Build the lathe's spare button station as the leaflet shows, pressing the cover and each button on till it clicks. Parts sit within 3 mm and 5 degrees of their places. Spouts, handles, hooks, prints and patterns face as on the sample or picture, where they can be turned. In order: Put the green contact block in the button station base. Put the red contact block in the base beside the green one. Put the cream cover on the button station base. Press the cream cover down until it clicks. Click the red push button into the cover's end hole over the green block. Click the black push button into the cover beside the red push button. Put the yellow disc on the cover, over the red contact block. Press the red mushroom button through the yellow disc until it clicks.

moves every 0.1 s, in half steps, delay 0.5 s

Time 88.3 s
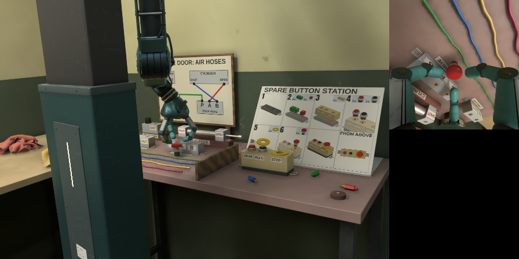C512 R478579566497600507402496518046t500469636i527516636m473516636e471507500

R500524500t500501500i498499500m502499500
R500526500t500504500i496498500m504498500
R501520502i496498500m504498500
R500512500t500505500i496498500m504498500
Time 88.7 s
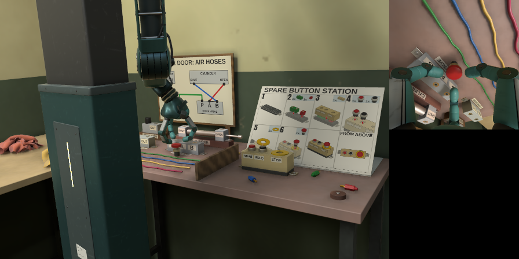C512 R478579565497600508402496518046t500469636i527516636m473516636e471507500

Rt500504500i496498500m504498500
Rt500503500i496498500m504498500
Rt500503500i496498500m504498500
Rt500499500i499499500m501500500
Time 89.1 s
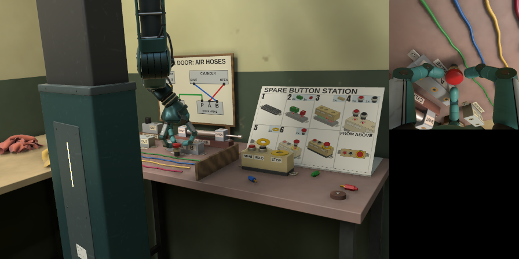C512 R478583566497600508402496518043t500470636i526515636m474515636e470507501

Rt500504497i492495495m508495495
Rt500511493i484491488m515491489
Rt500515491i480488484m520489485
R500498500
R500482500t500513492i481489486
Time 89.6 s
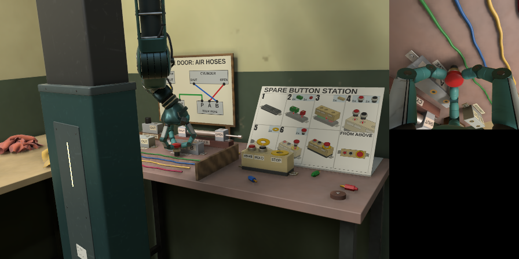C512 R478584566497600508402496518032t500475637i521512637m479512637e470506502

R503464498t500509494i485491490m514492491
R515442490t500508496i487492492m512493493
R529426478
R551430461t500509495i486491491m513492492
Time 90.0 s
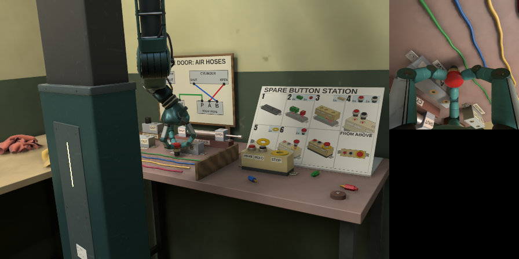C512 R478584566497600508402496518028t500477635i520511635m481511635e470506502

R570444446t500511493i484490488m515491489
R581460437t500512492i482489486m517490487
R585472437t500513492i481489486m518489487
R587482435
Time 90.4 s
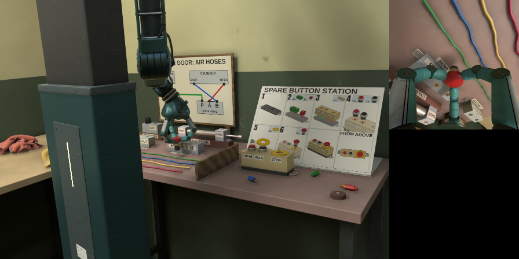C512 R479579565497600508402496517028t500477635i520511635m481511635e471507499

R586488434
R586494434
R588498434
R590500433498500497500
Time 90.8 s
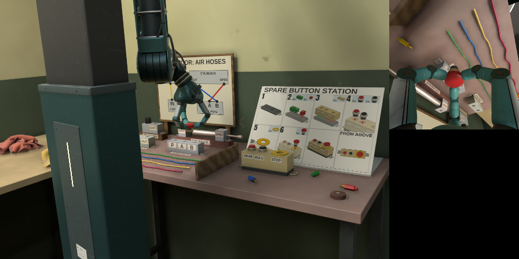C512 R491565556497600508402495518028t500477635i520511635m481511635e473508487

R587502433
R588502434
R588502434
R590504433
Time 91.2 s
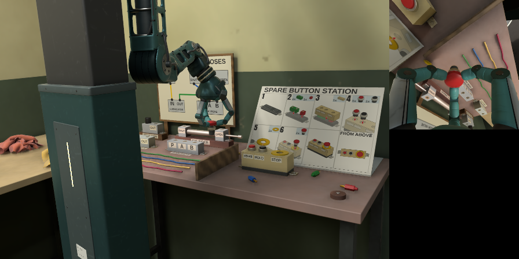C512 R511562540496600508402495517028t500477635i520511635m481511635e470508479

R588508434
R586512438
R576514445
R551520461
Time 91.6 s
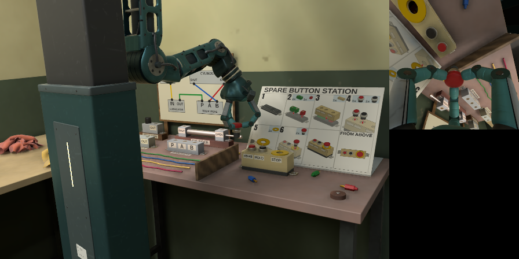C512 R528562528497600507402495517028t500477635i520511635m481511635e467508480

R527524480
R510518493
Rt500509495i486490490m513492491
R500500500499500498500t500508496i487491492m512493493
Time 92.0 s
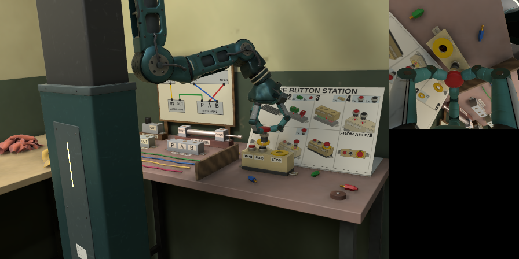C512 R549563512497600507402495517028t500477635i520511635m481511635e473508485

Ri487491491
Ri487491491
Ri487491491m512492492
Ri487491491
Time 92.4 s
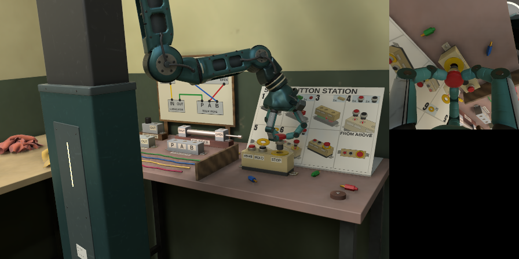C512 R556568506497600507402496517028t500477635i520511635m481511635e477508486

Ri487491491
R498502501i487491491m512492492
R498510501497500499500i487491491m512492492
R499518503496500498500i487491491m512492492
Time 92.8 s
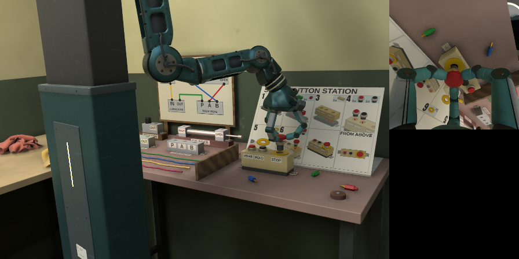C512 R556568506498600507402496517029t500477635i520511636m481511635e477508486

R501520502i487491491m512492492
R500520500i487491491m512492492
R499518498i487491491m512492492
R500516500t500509495i487491491m512492492
R500510500i487490491m512492492
Ri487490491m512492492
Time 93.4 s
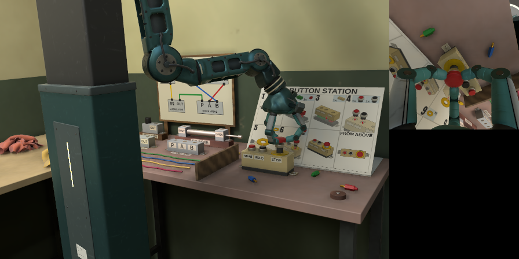C512 R556570507498600505402498517029t500477635i520511636m481511635e477508486

R500504500t500510494i485489489m514491490
Rt500512493i484488488m516490489
Rt500513492i482487486m517489487
Ri482487486m517489487
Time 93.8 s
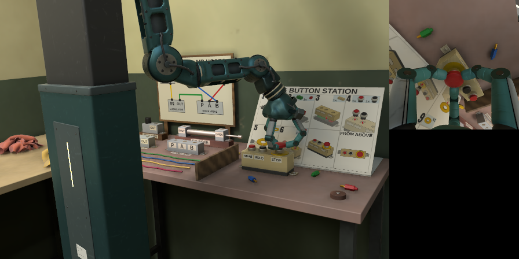C512 R556574507498600505402498518029t500477635i520511635m481511635e477508486

Ri482487486m517489487
R500508500i482487487m517489488
R500512500i482487487m517489488
R500516500i482487487m517489488
R499522498i482487487m517489488
R499526498i482487488m517489489
R499528498
R497528499
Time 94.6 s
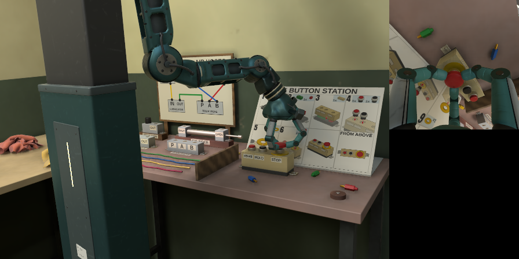C512 R556574507499600505402498518028t500477634i520511635m481511634e477508486

R497528499
R497528499
hold
hold
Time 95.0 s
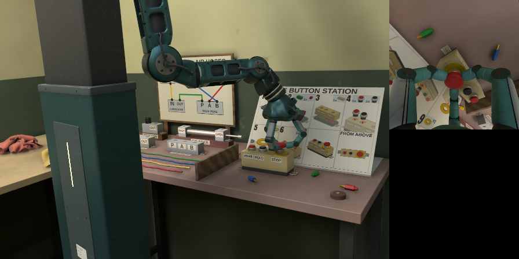C512 R556575507500600505402499517028t500477633i520511633m481511633e478508487

R500520500
R500514500t500509496i485492493m514492493
R500510500t500503499i494497498m505497498
R500508500t500499500i499500500m501500500
